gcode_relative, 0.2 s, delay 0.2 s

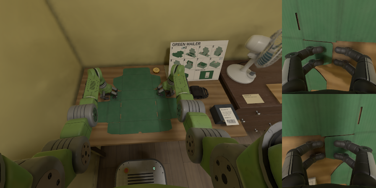R 613 -212 0, 0 18 -98, 0 98 18, 23, tips 18 -20 130, 18 19 130, -18 19 130, -18 -19 130. L 613 188 1, 0 -19 -98, 0 98 -19, 25, tips 18 21 130, 18 -20 130, -18 -20 130, -18 20 130. Base. Camera 105 -4 799, 54 -3 -84, -6 -100 0

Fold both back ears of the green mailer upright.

T1 G91 G1 X-0.1 Y5.4 Z0.2 A0.0 B0.0 C0.0 S24.3
T2 G91 G1 X-0.5 Y-5.3 Z0.4 A0.0 B0.0 C0.0 S25.6
